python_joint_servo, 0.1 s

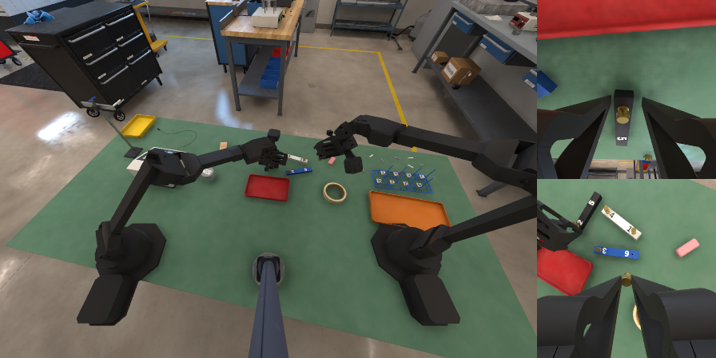R joints 41 -1 109 0 53 -161, 369 -204 998, 25 22 -94, 37 -92 -12, 11. L joints 56 49 54 -15 62 45, 441 -10 867, 33 -9 -94, 27 96 0, 35. Head 0 55. Camera -88 0 1508, 57 0 -82, 0 -100 0
right.servo_j([0.707, -0.022, 1.896, 0.007, 0.927, -2.806])
right.gripper.move(0.011)
left.servo_j([0.974, 0.862, 0.944, -0.253, 1.080, 0.791])
left.gripper.move(0.035)
head.move(0.000, 0.960)

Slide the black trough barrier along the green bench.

right.servo_j([0.707, -0.024, 1.903, 0.005, 0.919, -2.806])
right.gripper.move(0.006)
left.servo_j([0.974, 0.862, 0.944, -0.253, 1.079, 0.791])
